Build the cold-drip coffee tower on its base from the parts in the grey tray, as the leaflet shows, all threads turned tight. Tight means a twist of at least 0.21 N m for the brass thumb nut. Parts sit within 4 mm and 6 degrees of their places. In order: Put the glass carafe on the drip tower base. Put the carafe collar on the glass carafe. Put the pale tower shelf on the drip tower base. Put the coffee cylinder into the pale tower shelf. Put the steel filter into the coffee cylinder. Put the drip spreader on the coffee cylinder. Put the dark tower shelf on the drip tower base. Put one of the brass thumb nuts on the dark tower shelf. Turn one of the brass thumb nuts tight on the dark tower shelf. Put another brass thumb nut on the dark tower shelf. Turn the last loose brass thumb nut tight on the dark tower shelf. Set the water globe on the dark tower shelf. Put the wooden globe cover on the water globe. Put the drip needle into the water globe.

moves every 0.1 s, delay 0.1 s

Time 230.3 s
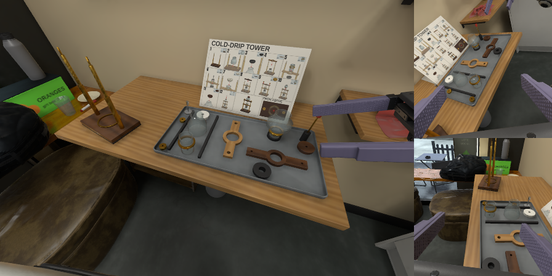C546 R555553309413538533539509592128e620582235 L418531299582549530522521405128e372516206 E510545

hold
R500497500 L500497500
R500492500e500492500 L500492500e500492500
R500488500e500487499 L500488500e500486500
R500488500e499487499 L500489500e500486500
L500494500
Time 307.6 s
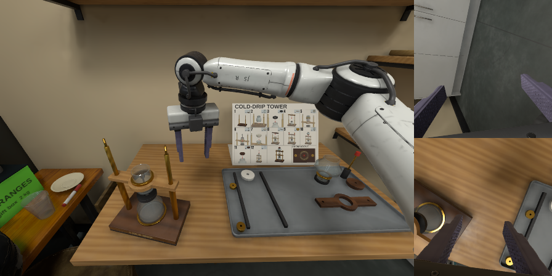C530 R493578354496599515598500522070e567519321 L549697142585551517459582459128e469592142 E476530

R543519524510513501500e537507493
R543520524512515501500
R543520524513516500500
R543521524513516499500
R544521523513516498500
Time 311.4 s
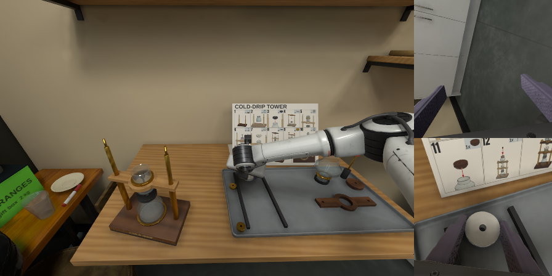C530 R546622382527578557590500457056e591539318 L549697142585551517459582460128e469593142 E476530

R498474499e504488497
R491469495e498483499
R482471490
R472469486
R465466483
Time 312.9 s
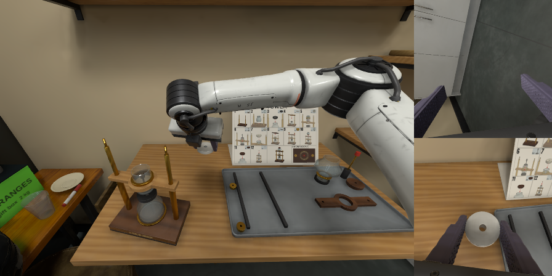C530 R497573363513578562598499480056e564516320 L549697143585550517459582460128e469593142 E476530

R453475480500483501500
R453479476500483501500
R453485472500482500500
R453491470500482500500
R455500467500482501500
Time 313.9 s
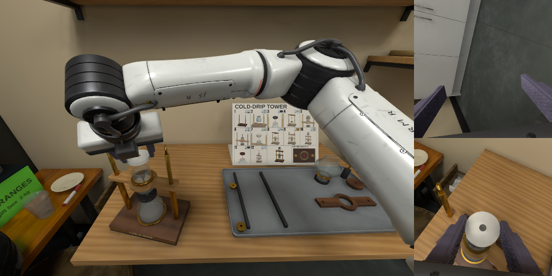C530 R454565336477578559593499538056e542511317 L550697142585550517459582460128e469592142 E476530

R500500500
Re502497499
hold
R500500500500499500500
hold
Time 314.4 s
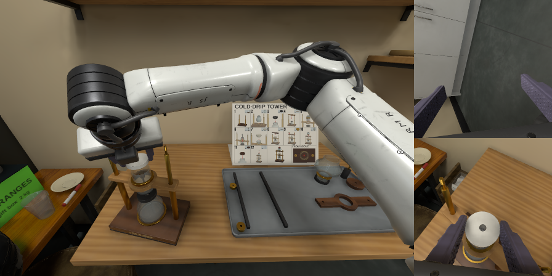C530 R454567336476578558592500538056e542511317 L549697142585551517459582459128e469592142 E476530

hold
R501506500
R502512500
R502514501
R501512500
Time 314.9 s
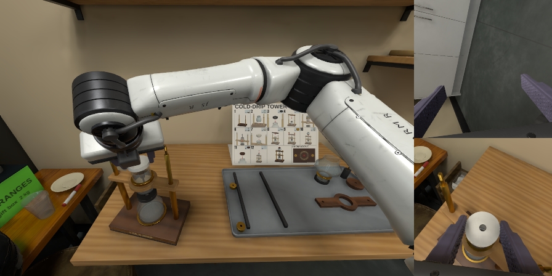C530 R454569336475578558592500539056e543513318 L549697143585551517459582460128e469592142 E476530

hold
R500502500
hold
hold
R500500500499500500516
hold
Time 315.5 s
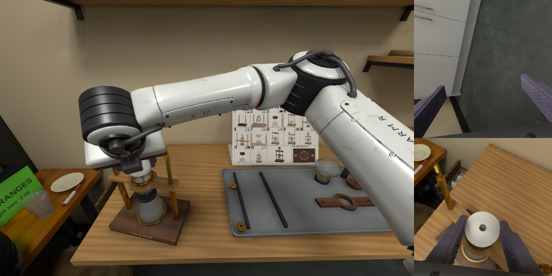C530 R454572336475578558592500539056e543514318 L549697143585551517459582460128e469592142 E476530

hold
hold
hold
hold
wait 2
R502489495
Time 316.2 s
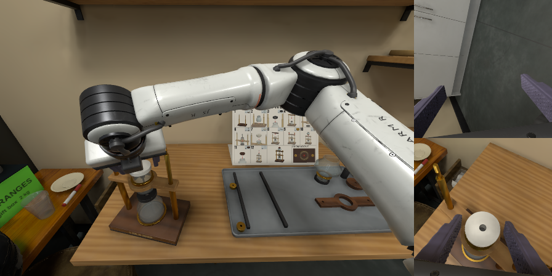C530 R454572336475578557592500539072e543514318 L549697143585551517459582460128e469592142 E476530

R504477492
R504471498498495499500
R504474510495489497500
R514485525494487497500e531502505
R526497536495488497500
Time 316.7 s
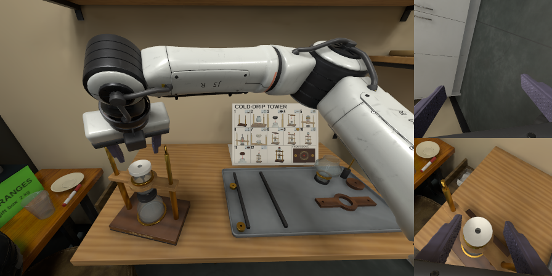C530 R456562336473580553589500546072e547511318 L550697143585550517459582460128e469592142 E476530

R535507537496490498500
R539513533497493499460
R542515530499495499460
R542515527499497498460
R537514522499498499500
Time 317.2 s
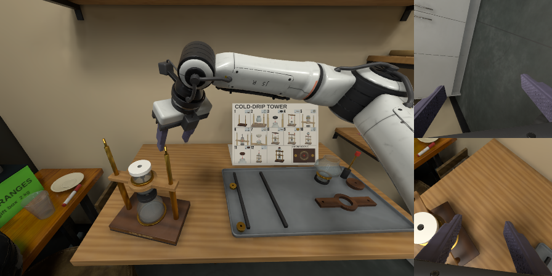C530 R477566355467585542579500561064e571519321 L549697143585551517459582460128e469593142 E476530

R529512517500499499478
R516507509
hold
hold
hold
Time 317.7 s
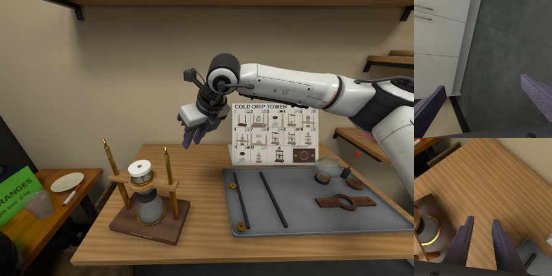C530 R487570361467585541578500562031e582524319 L550697143585551517459582460128e469593142 E476530

hold
B500500495
B500500481
R501499500 B500500463
B500500449
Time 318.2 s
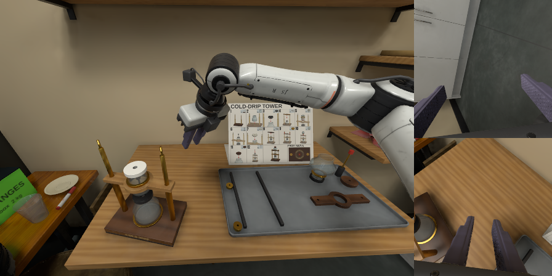C530 R487570361468585541578500562031e582524319 L550697142585550517459582460128e469593142 E476530

R502500500 B500500445
L499500500 B500500451
B500500465
R499500500 B500500484
R498500500 L501500500
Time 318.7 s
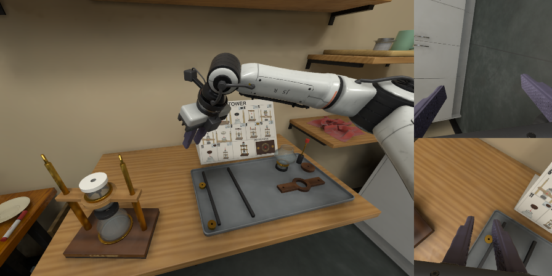C530 R487570361467585541578500562031e581524320 L549697143585551517459582460128e469593142 E476530

hold
hold
hold
R512504500499497499500
R526509501498494498500
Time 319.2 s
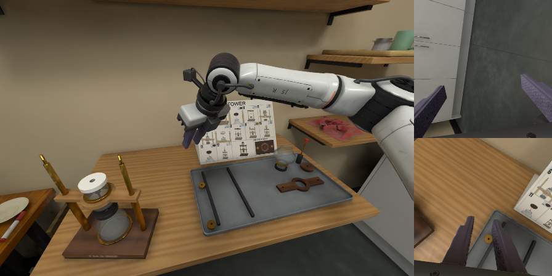C530 R487570361468585541578500563031e582524319 L549697143585550517459582460128e469593142 E476530

R539514501497491497500
R546516501496489496500
R550516500495487495500
R551516500495486495500
R551516500495485494500
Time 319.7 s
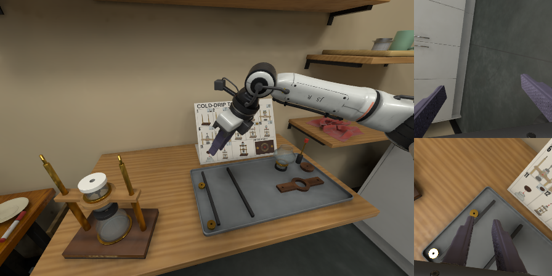C530 R511577362467590528564499577031e598531313 L549697143585551517459582460128e469593142 E476530

R551516500495484493500
R551515499495483493500
R552515499496483492500
R552515500497483492500
R552515500497482491500e511501489
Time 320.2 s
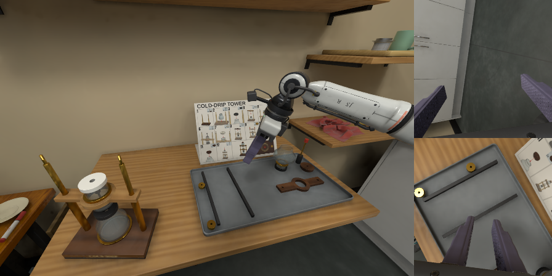C530 R539586361472595511537500593031e611537304 L549697142585551517459582460128e469593142 E476530

R552514500498482491500
R553514500498482491500
R553515500499482490500
R553515501499482490500
R553516501500482491500
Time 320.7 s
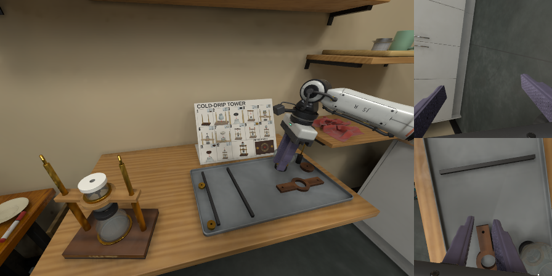C530 R568594361486599501504500600031e616539299 L549697142585551517459582459128e469593142 E476530

R552516501501483491500
R551517501501485492500
R547518501501488494500
R536518501501493496500
R524516500500498498500
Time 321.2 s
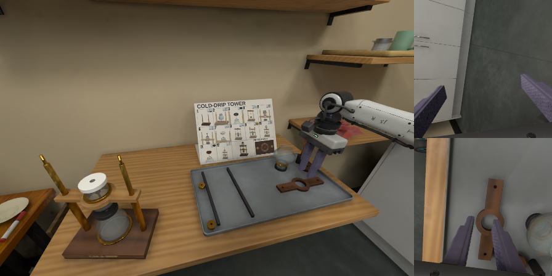C530 R595603362499600500477500597031e621542292 L549697143585551517459582460128e469593142 E476530

R512509501
hold
hold
hold
hold
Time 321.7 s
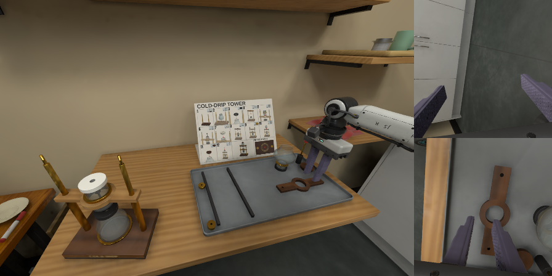C530 R599607362500600500476500597031e623542291 L549697142585550517459582460128e469593142 E476530

hold
R498499500
hold
hold
hold
R500513499
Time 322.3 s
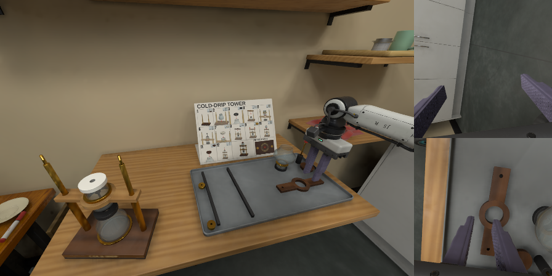C530 R599606362500600500476500597031e622542291 L549697142585551517459582460128e469593142 E476530

R500526499
R500533499
R500533500
R500527500
R500518500
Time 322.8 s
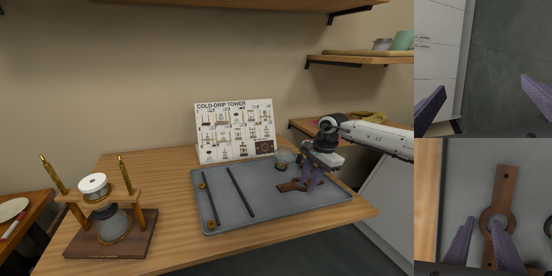C530 R598619362500600499476501597031e622544291 L549697143585551517459582460128e469593142 E476530

R501509500
hold
R500500500
R500500500500500500469
hold
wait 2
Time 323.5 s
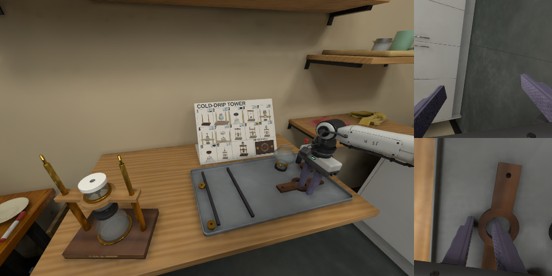C530 R599624362500600500476500597031e622544292 L549697142585551517459582460128e469593142 E476530

hold
hold
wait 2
R500487500
R498475500
R489473499
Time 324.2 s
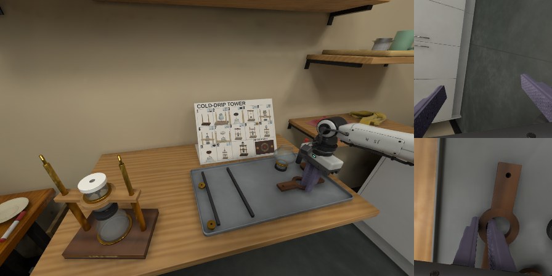C530 R598621362500600500476500597015e622544291 L549697142585551517459582459128e469593142 E476530

R476478498
R462480497500501500500
R452480496500502500500e490493514 Le501500500
R448481496e487491516
R448481496500502501500
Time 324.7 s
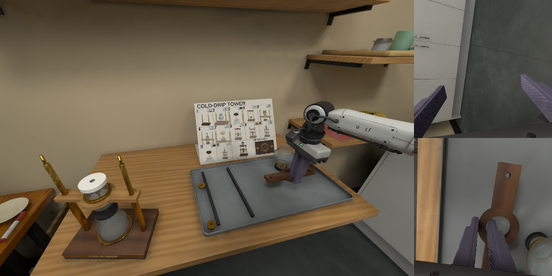C530 R580609360501600500478500598015e620542295 L549697142585551517459582460128e469593142 E476530

R447482495
R447481495500501501500
R447481495500501500500
R448480494500502500500
R448480493e471486521
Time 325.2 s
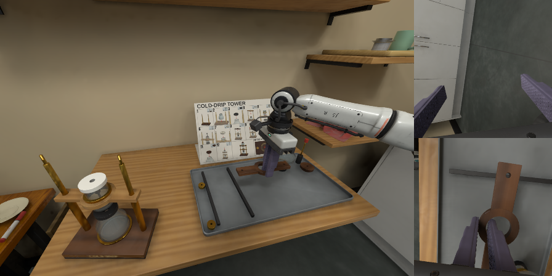C530 R552598358500600500481500598015e609538306 L549697142585550517459582459128e469592142 E476530

R451479493500501501500
R458480494500501501500
R468484495
R483491497500501500500
hold
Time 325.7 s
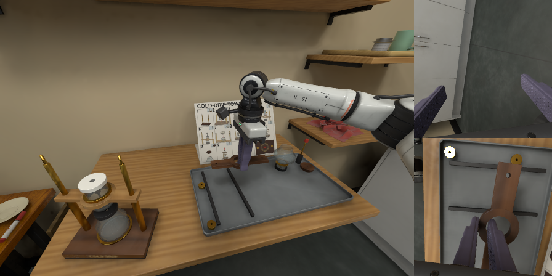C530 R530588354500600500483500599015e594532316 L549697142585550517459582460128e469592142 E476530

hold
hold
hold
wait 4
B500500505
B500500519
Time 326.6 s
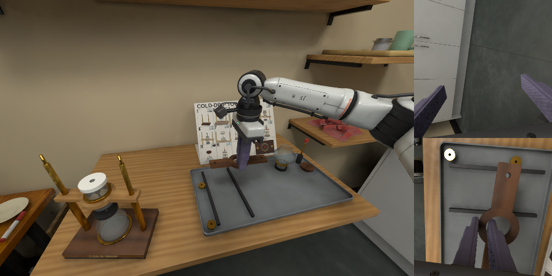C530 R529588354500600500484500599015e593531316 L549697142585551517459582460128e469592142 E476530

B500500537
B500500550
R498500500 L501500500 B500500555
B500500551
L500500501 B500500539
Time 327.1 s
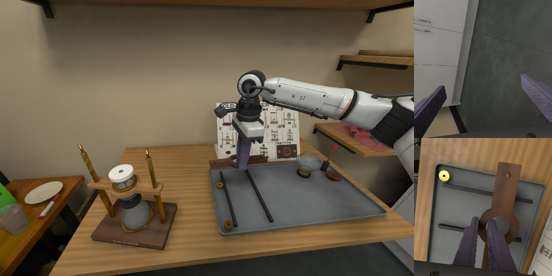C530 R529588354500600500484500599015e593531316 L550697142585550517459582459128e469593142 E476530

R501500500 B500500520
R502500500500500501500
L499500499
R501500499
hold
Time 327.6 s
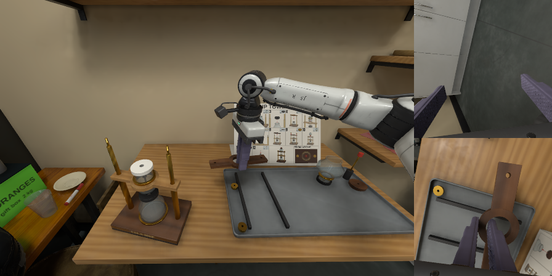C530 R529588354500600500484500599015e593531316 L549697143585551517459582460128e469592142 E476530

hold
R490495501500502500500
R478490501500503500500
R467483499500505500500
R460478496501506500500
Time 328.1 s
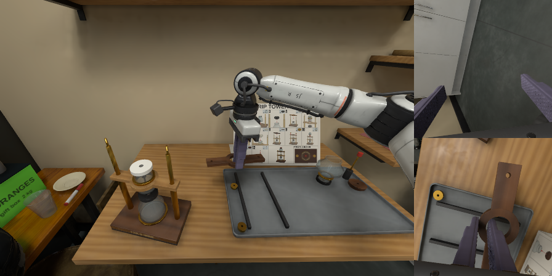C530 R525586354500600500486500599015e590530317 L549697142585551517459582459128e469592142 E476530

R458474493501506500500
R457474492500507500500
R458474491500507500500
R458473490500507501500
R459473488501507500500
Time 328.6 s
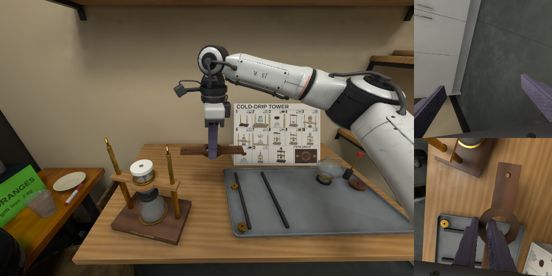C530 R502573351500600500499500600015e570523322 L549697142585550517459582459128e469592142 E476530

R459473488501506500500e460480495
R459474488500506500500
R459474487500506501500e459479488
R459474487500506501500e458477483
R459473486501507500500
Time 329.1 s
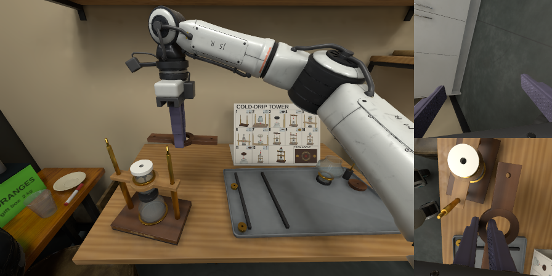C530 R480559344500600500511500599015e547512318 L549697143585550517459582459128e469592142 E476530

R460475486501507500500
R461478486501505501500
R469484489501503501500
R477492492
R488497496
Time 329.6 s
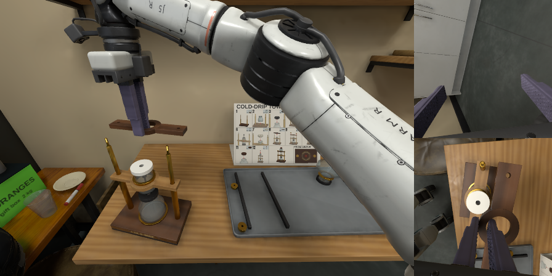C530 R459546336500600500521500598015e523506307 L549697143585550517459582460128e469592142 E476530

R497499499500500500500
hold
hold
R497503488499500500500
R494507478
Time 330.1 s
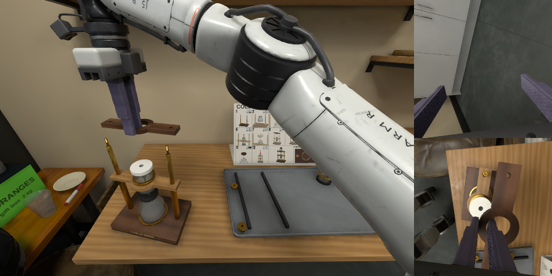C530 R456545335500600500522500598015e519506304 L549697142585551517459582460128e469592142 E476530

R496510480500501499500
R498513488499501499500
R499516495
R500517499
R500515500
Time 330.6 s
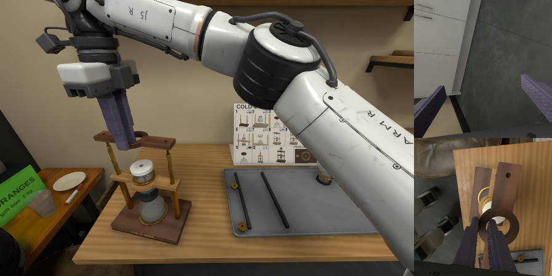C530 R455551327501600499522501598015e522507307 L549697142585550517459582460128e469592142 E476530

R500512500
R500507500
hold
hold
R500501500500500500515
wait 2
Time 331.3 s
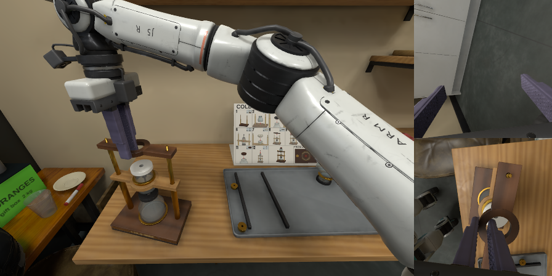C530 R454557327501600499522501597015e524509309 L549697143585551517459582460128e469592142 E476530

hold
hold
hold
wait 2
R500488500
R501479499
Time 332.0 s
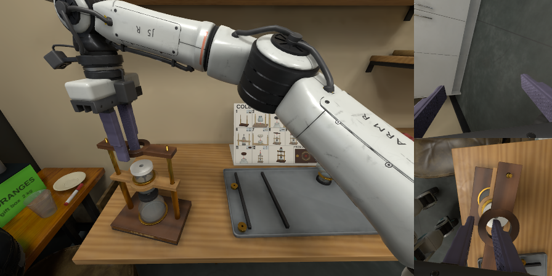C530 R455557327501600499522501597030e524509309 L549697143585551517459582460128e469592142 E476530

R507483491
R514495483
R525505475
R533513469500500500534
R538518468499498500500
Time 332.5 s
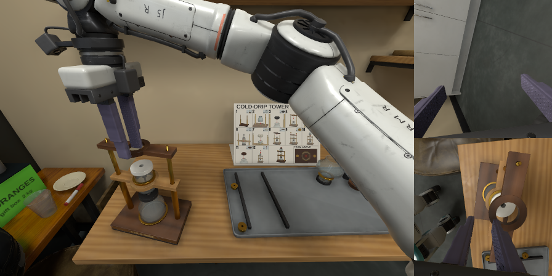C530 R461552321501600500522500597030e532506311 L549697142585550517459582459128e469592142 E476530

R539522470499496500500e543503512
R541527477499495499500
R543530485499493499500
R542532495499492500500
R541533504499492500500
